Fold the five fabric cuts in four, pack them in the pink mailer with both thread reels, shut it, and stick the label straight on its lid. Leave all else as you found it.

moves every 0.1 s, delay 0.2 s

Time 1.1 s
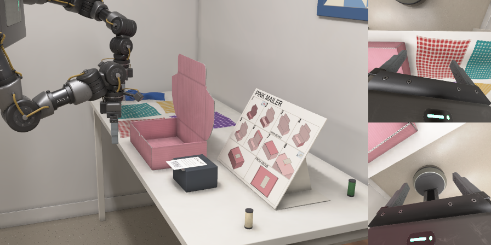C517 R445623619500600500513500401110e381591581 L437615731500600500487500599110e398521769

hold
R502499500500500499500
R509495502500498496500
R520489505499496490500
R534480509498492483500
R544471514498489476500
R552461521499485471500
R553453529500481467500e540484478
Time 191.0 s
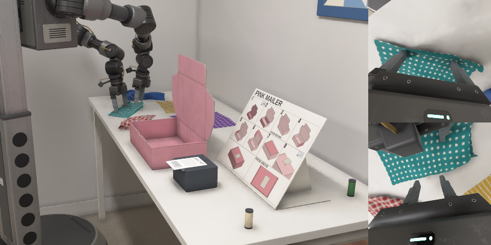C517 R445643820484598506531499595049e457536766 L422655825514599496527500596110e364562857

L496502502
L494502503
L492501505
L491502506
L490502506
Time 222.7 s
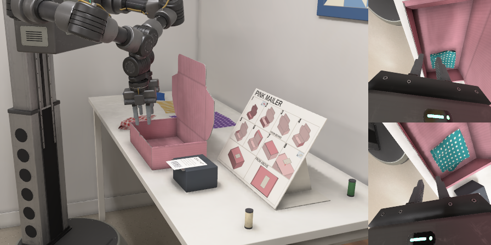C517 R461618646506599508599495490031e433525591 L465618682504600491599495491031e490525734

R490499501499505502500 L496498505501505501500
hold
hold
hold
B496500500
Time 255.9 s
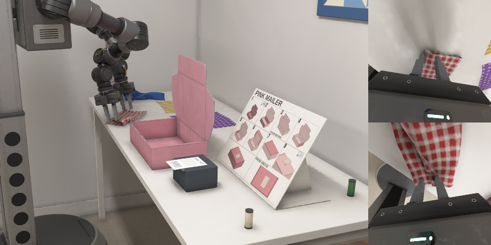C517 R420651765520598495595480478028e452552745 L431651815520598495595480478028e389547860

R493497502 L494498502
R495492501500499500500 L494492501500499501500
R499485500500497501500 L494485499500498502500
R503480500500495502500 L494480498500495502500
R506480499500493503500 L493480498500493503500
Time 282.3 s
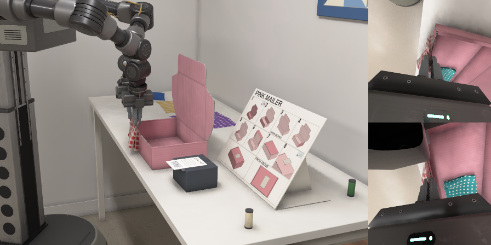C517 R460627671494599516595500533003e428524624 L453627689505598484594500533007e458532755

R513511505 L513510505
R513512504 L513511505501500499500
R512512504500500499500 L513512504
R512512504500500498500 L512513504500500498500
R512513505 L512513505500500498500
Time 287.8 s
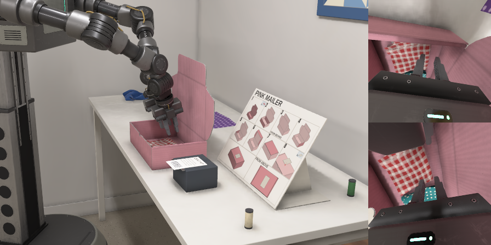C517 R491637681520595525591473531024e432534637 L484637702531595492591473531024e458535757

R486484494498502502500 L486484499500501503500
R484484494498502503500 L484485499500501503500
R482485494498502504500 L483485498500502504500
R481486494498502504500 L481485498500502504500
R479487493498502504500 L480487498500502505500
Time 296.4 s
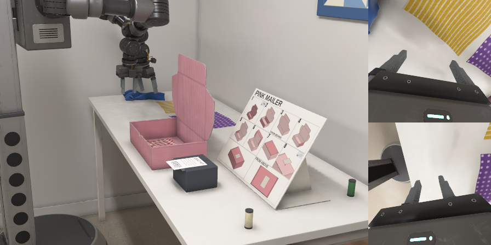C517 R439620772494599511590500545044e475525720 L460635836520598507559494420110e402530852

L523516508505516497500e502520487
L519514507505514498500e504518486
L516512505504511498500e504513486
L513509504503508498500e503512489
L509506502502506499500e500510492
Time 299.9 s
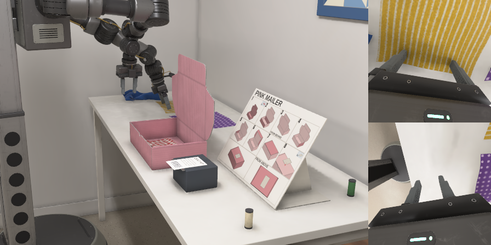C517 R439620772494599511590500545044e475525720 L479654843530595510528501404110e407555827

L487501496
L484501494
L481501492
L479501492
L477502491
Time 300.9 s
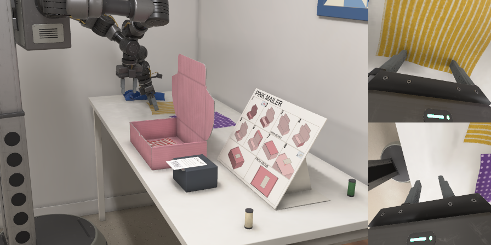C517 R439620772494599511590500545044e475525720 L460654836530595510528501404110e398548850

L474502490
L474502490
L474502490
L474502490
L474502491
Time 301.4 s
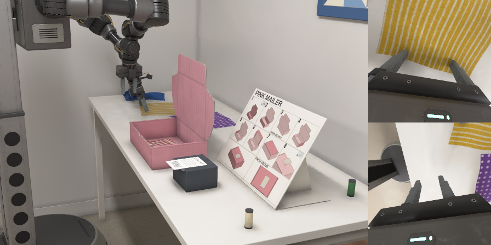C517 R439620772494599511590500545044e475525720 L449654831530595510528501404110e393547857

L473502490
L474502490
L474502490
L474502490
L474502490
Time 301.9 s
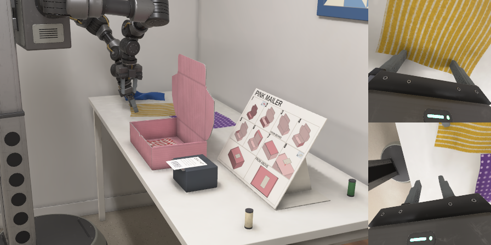C517 R439620772494599511590500545044e475525720 L435654826530595509528501404110e388548861

L473502490
L474502490
L474502491
L475502491
L477502492
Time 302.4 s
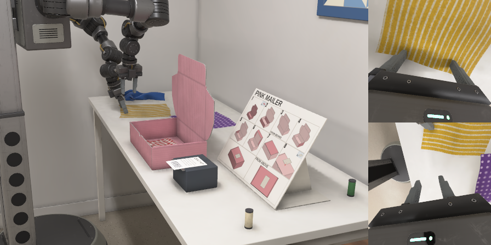C517 R439620772494599511590500545044e475525720 L423654821530595509528501404110e384551863

L480502493
L483502494
L486502495
L488502496
L491502497
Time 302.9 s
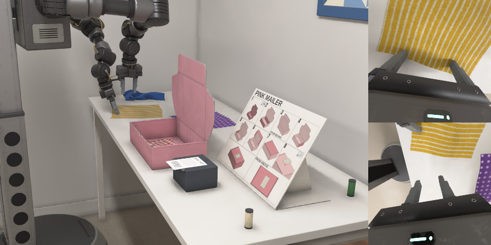C517 R439620772494599511590500545044e475525720 L415654818530595509528501404110e382553864

L493501498
hold
hold
hold
L499501501501500500460
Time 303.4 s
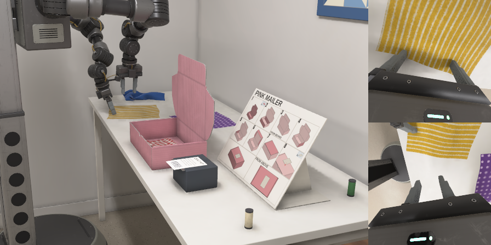C517 R439620772494599511590500545044e475525720 L412654816530595510528501404110e381554864

L499501501501500500460
R500501501 L499499501500500501460
R500502502500501500500 L500498501500500501460
R500503503 L501496501500499501468
R500504503499501500500 L501495500
R500504504499502500500 L501493500
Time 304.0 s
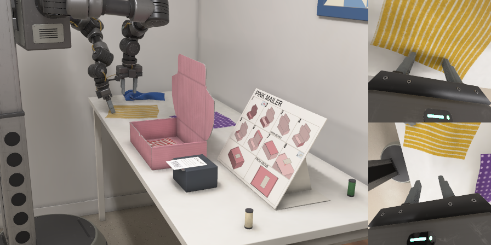C517 R439621772494599511590500544044e475525720 L412654817529595510528501404054e381553865

R500505504 L501492501500499501500
R501505505499502499500 L501492502500497501500
R501506505499502499500 L501492503499496501500
R501507507499503499500 L502492504498494501500
R500508507499503500500 L503492507498492502500
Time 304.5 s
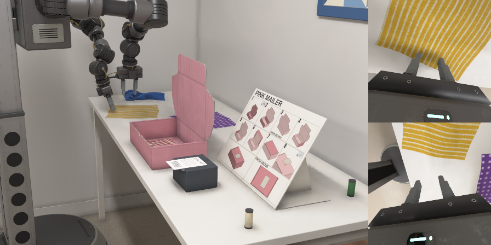C517 R439623775495599509591501541044e473527723 L413650817527596510532501405044e383551865

R500507507499503500500 L504492508497490502500
R500507507499503500500 L504492510496488502500
R501507507499503499500 L506491511495486502500
R500508507499503499500 L506491513496484502500
R500508507499503499500 L506492514495483502500
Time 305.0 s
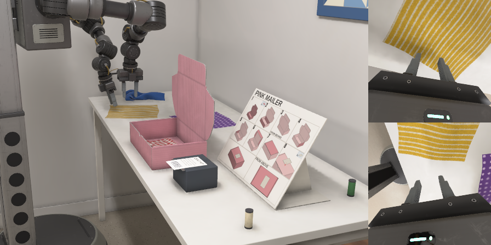C517 R440627778496600507593501536044e471530727 L415646822522597509549497413044e382547868

R501508507499503500500 L507493514495482502500
R501507507500503500500 L507494514495482502500
R501507507500503500500 L508494513495482502500
R500507507499503499500 L508495513496482502500e499492504
R500507507499503499500 L508495513496482503500
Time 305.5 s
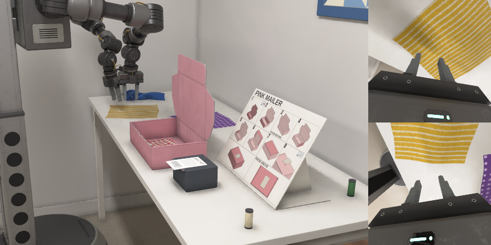C517 R440631781497600506595501532044e468533731 L418642828517598507571492430044e379544871

R500507507499503499500 L508497512496483503500
R501508506499503500500 L508498511497483502500
R501508506499503500500 L508499510497484502500
R501508507499503500500 L508500509498486502500
R500507507499503499500 L508501508498487502500
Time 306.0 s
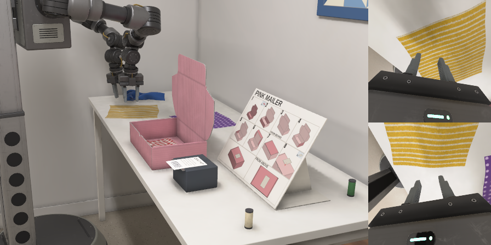C517 R440634785498600504596501527044e465536735 L422641834511599505589492455044e379542872

R500507507499503499500 L508501507498487502500
R501507507499503499500 L508501507498486502500
R501507507499503500500 L509501507498486502500
R500507507499503500500 L509502507498487503500
R501507507 L510503507499487502500
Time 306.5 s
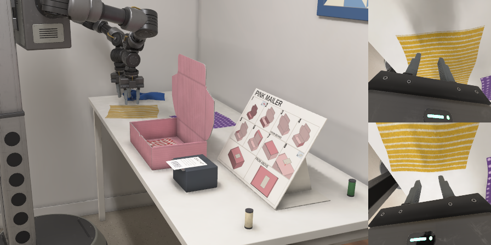C517 R440638789499600503598500522044e462539739 L426641838507600503597494478044e380543870

R500507507499502499500 L510503506499487502500
R501507506499503499500 L509503506499488502500
R500506505 L508503505499490502500
R500505505500502500500 L507503504499491502500
R500504504500502500500 L506503503499492501500
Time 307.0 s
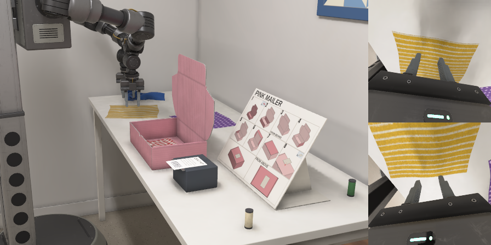C517 R441642792500600501599500517044e458541742 L431643841502600501600498500044e383545867

R500504503 L505503502500494501500
R501503503499501499500 L504503502500495501500
R500502502 L504502502500496501500
R500501502500501500500 L502501501500497500500
hold
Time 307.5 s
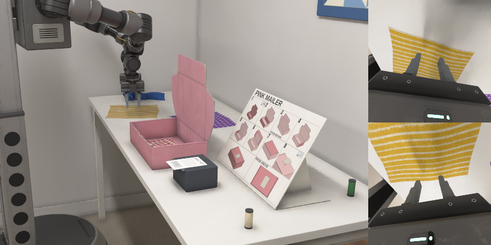C517 R441644794500600500599500515044e456543744 L433644843500600500599500512044e386546865

L500500500500499500500
hold
hold
hold
R498506500500501500500 L501505500500501500500
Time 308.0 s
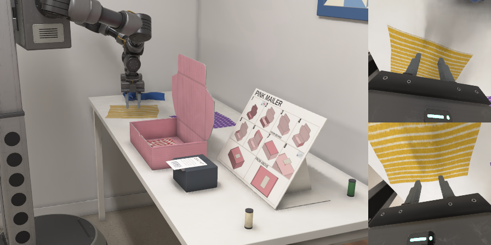C517 R441644794500600500599500514044e456543744 L434644843500600500599500514044e386546865

R497512501500502500500 L502510501500503500500
R495518501500503500500 L502516502500504500500
R496520502500504500500e489512506 L502519502500504500500
R495519502500504500500 L502518502500504499500
R496514502500504500500 L502514501500503499500
R497508500 L501508501500502500500
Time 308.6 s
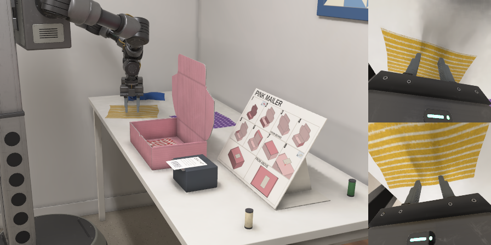C517 R439651795500600500600500509044e451548746 L435651844499600500600501509044e387550861

L500503500500501500500
L500500500
hold
hold
hold
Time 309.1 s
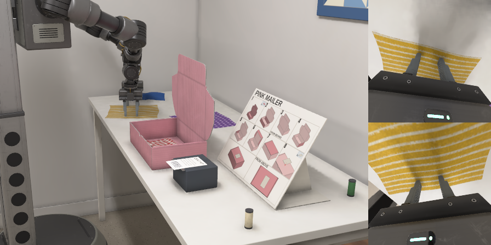C517 R438654795500600500600500507044e450550746 L435654844500600500600500506044e387551861

hold
R500501500 L500501500
R500502500 L500502500
R500503500 L500503499
R500503500 L500503499
L500503500
R499503500 L500503500
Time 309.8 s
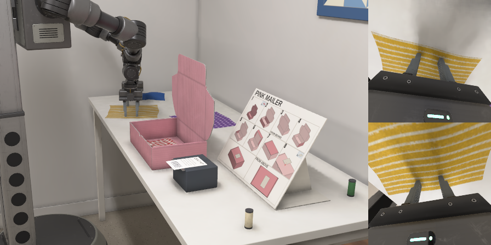C517 R438655795500600500600500507044e450551746 L435655844500600500600500506044e387552860

R500503500
hold
R500503500500500500500
hold
hold
R500502500
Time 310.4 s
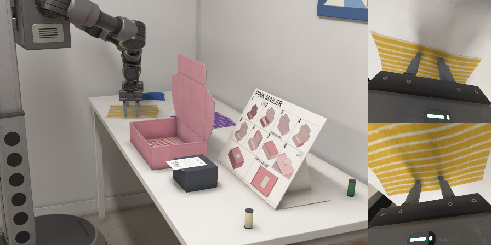C517 R438655795500600500600500507044e449551747 L435655844500600500600500506044e387552860

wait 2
R500502500500500500495 L500503500500500500495
R500503500
hold
R500503500500500500495 L500503500500500500495
L500503501500500500495
R500502500500500500495 L500503501500500500495
L500503501500500500495
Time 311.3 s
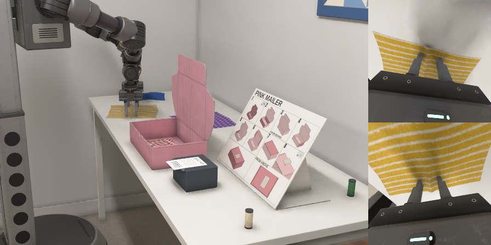C517 R438655795500600500600500507036e449551747 L435655844500600500600500506034e387552860

R500503500500500500495 L499503501500500500495
L499503501500500500495
R500503499500500500495 L499503500500500500495
L500503500500500500495
R500502499500500500495 L500503500500500500495
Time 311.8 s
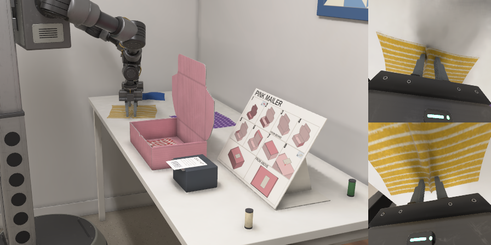C517 R438655795500600500600500507021e449551747 L435655844500600500600500506019e387552860

L500503501500500500495
R501503500500500500495 L500503501500500500495
L500503501500500500495
R501503500499500500497
L500503500500500500497
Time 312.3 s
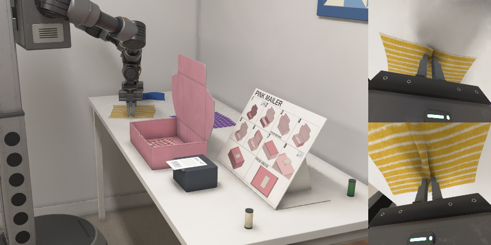C517 R438655795500600500600500507011e450551746 L435655844500600500600500506009e387552860

R500503500500500500497
L500503501500500500497
hold
hold
R500503499500500500497
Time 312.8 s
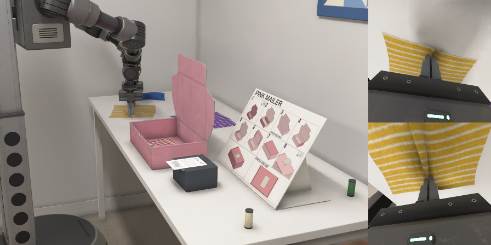C517 R438655795500600500600500507002e449551747 L435655844500600500600500506002e387552860

hold
L500503501500500500504
R501503499500500501504
hold
hold
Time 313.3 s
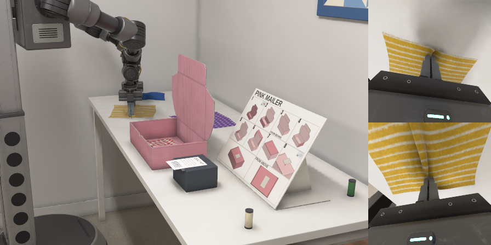C517 R438655795500600500600500507002e450551746 L435655844500600500600500506002e387552860

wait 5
R501502500499501500500
R501501500 L500501501
R500498500 L500499501
R500495499500501499500 L500496501
R500492499 L500492500
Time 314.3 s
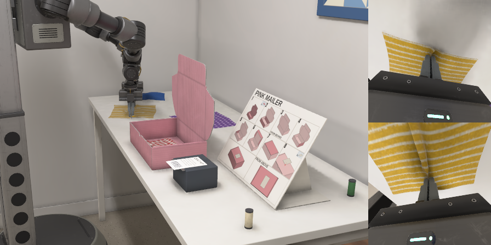C517 R438655795500600500600500506002e449551747 L435655844500600500600500506002e387552860

R500490499 L500489499
R500487499 L501487499
R501486500 L501485500500500501500
R501484500 L501484500
R501482499 L501483499
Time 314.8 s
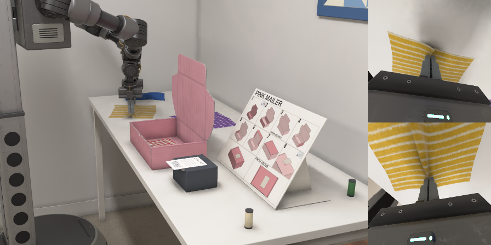C517 R438650795501600500600499506002e452547746 L435650844500600500600500506002e387549862

R501481499500501500500 L502482499500501500500
R500481498 L502481499
R501481498500501501500 L503481498500501500500
R501481497499502501500 L505481497500502500500
R502481495499503500500 L508480495500503500500
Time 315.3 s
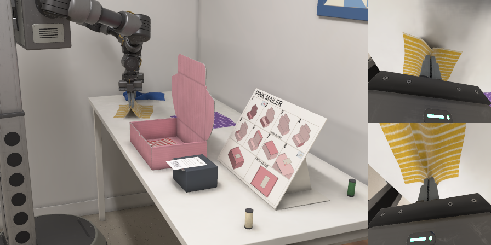C517 R439640794501600500600499504002e456542744 L436641844500600500600500505002e387543865

R502480493500504500500 L509479493500504500500
R503480492500505500500e511485492 L511479491500505501500
R504480490500506500500 L513480490500506501500
R504481489500506500500 L515481489500506500500
R504483489500506500500 L515484488500506500500
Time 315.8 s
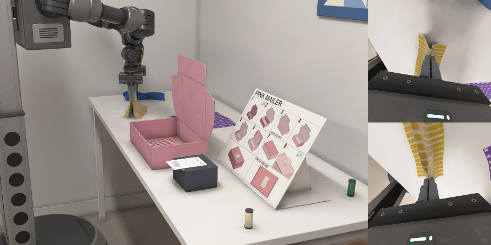C517 R440631792501600500600499498002e461535741 L440631841499600500600501499002e391537863

R504487489500506500500 L515487488500506500500
R504491488500506500500e508489492 L516490487500507500500e516487486
R505494488500506500500e508488493 L515494488500507500500e517485484
R505497489499506501500e507490493 L515497487500506500500e516489483
R506499488499506501500e507496490 L515499487500506500500
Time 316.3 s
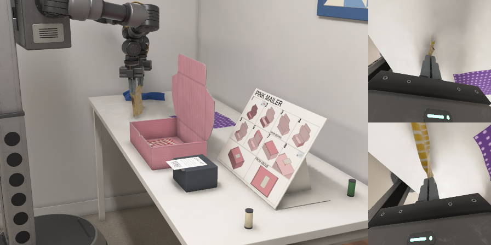C517 R442624786501600500599499488002e466530736 L448625835500600500599500488002e399531856

R506500488500506500500e507499489 L516500486500506500500
R506500487500506500500 L517500485501506499500
R506501486500506500500 L517501484500506499500
R507500486500506500500 L517501483500506500500
R508500486500506500500 L517501484500506500500
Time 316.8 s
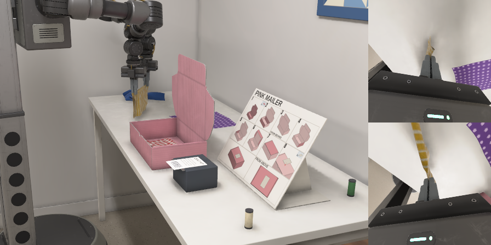C517 R445624780500600499597500477002e469529731 L456624828500600500597500478002e406530847

R507501487500506500500 L516501484500505500500
R507501488500505500500 L515501486500505499500
R506501490500504500500 L513500487500504499500
R505500491500504500500 L511500489501504500500
R504500493500503500500 L509501491501503500500
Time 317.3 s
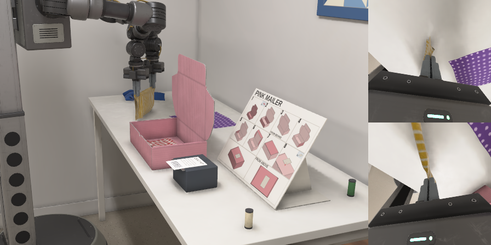C517 R449624773500600500595500468002e472530724 L464625820500600500595500469002e411531835

R503500494500502500500 L507501493500503500500
R502501496500502500500 L505500495
R501501498 L502500498
R500500499 L501500499
hold
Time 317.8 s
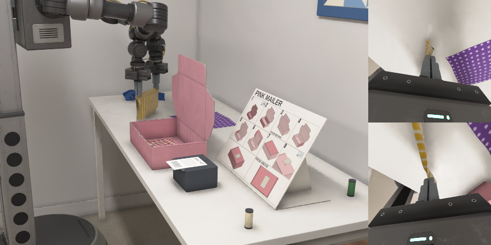C517 R450625770500600500593500464002e474530721 L468625816500600500593500464002e414531828

hold
hold
hold
hold
hold
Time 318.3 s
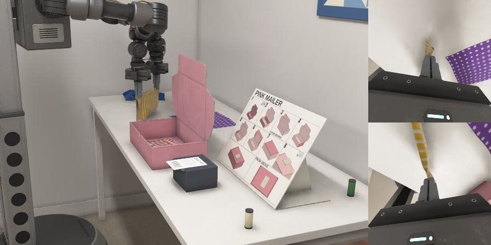C517 R450625770500600500593500464002e474530721 L468625816500600500594500465002e414531828

hold
R499501500 L499500500
R498502501 L498501501500501500500
R497503501 L496502501
R495504502 L495504502
R493506502500500499500 L493506502499500499500
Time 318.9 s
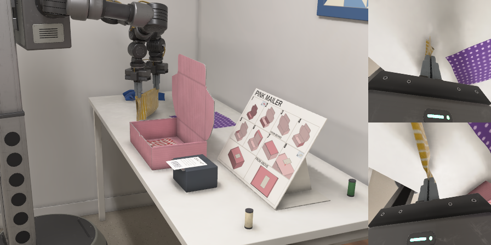C517 R450625771500600500593500464002e473531722 L468625817500600500593500464002e413531829

R492508503499500498500 L491507503499500498500
R490509504 L489509504499500498500
R488510505499499498500 L488510505499500498500
R488512504499499497500 L487512505499500498500
R488513504499500497500 L487512504499500497500
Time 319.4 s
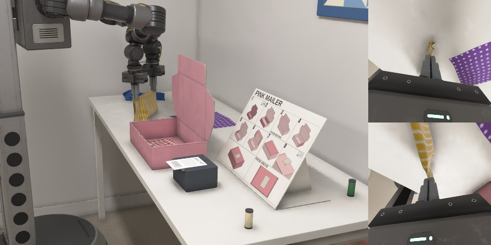C517 R445630773503600498593497465002e471534726 L462630819503600499593497464002e410534837

R487513504499501496500 L488513504498500496500
R487513505499500496500e487507519 L488513505498500496500
R487513505499500496500 L487513505498500496500
R488513505498500496500 L487513505498500496500
R487513504498500495500 L487513505498500495500
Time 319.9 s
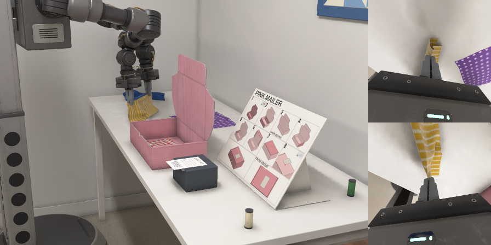C517 R439636775509600497593491464002e465539734 L457636820508600497593491464002e403538847

R487512505499500495500 L488513505499500495500
R487512505499500496500 L487513505499500496500
R487512505498500497500 L487512505498500496500
R487512504498500496500 L486512505498500497500
R486512505499500496500 L486511505499500496500
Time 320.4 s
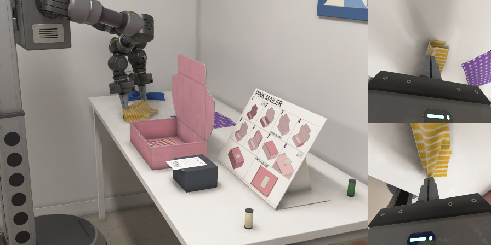C517 R432643777516598493592483465002e457544742 L450643823516598494592483465002e395543856

R486511505499500496500 L486511505499500496500
R486511505499500497500 L486512505499500497500
R487511505499500497500 L487511505498500497500
R487511504499500497500 L487510505499500497500
R488509504499500497500 L488509504499500497500
